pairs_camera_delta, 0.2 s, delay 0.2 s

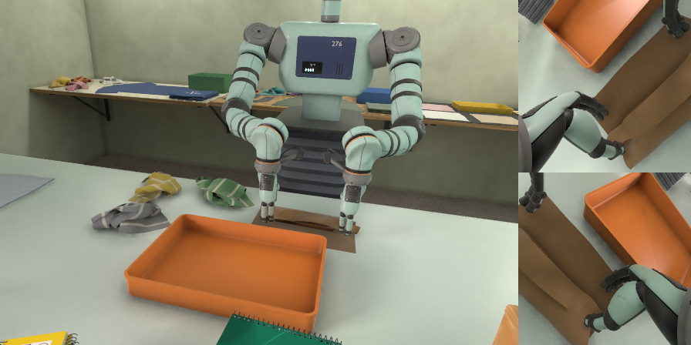R 34 96 903, 10 59 80, -22 80 -56, 49, tips 13 9 104, 18 70 105, 4 71 105. L 220 119 864, 11 59 80, 22 -80 56, 50, tips 13 -8 104, 18 -70 106, 4 -71 105. Base. Camera 470, 3 -93 -37

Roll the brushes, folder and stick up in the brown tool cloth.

R: position x=+0 y=-2 z=-2 rotation rx=-0.9 ry=-0.2 rz=+0.3 grip=+1 thumb thumb_x=+0 thumb_y=-1 thumb_z=+0 index index_x=+0 index_y=+1 index_z=+0 middle middle_x=+0 middle_y=+0 middle_z=+0 | L: position x=+0 y=-2 z=-2 rotation rx=-0.9 ry=-0.2 rz=+0.3 grip=+1 thumb thumb_x=+0 thumb_y=+1 thumb_z=+0 index index_x=+0 index_y=+0 index_z=+0 middle middle_x=+0 middle_y=+0 middle_z=+0 | base forward=+0 left=+0 turn_left=+0.0
